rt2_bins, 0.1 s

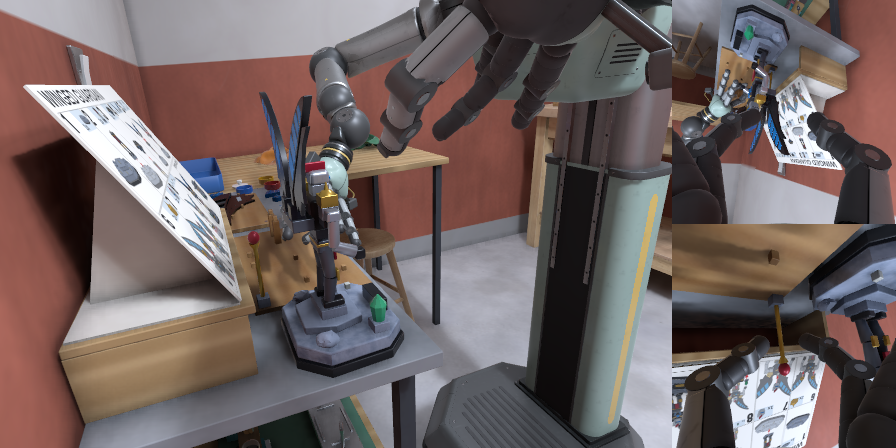R 564 -9 95, 63 44 -64, -53 85 7, 28, tips 0 -23 144, 23 102 129, 0 22 146, -23 101 131. L 547 369 304, 26 -61 -75, 92 40 -1, 44, tips 0 32 145, 23 -103 129, 0 -30 147, -23 -102 129. Base. Camera 706 629 345, -29 -89 -34, -94 34 -8

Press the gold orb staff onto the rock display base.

0 134 129 126 127 128 130 199 128 128 128 128 128 128 128 128 128 128 128 128 128 128 128 128 128 128 167 128 128 128 128 128 128 128 128 128 128 128 128 128 128 128
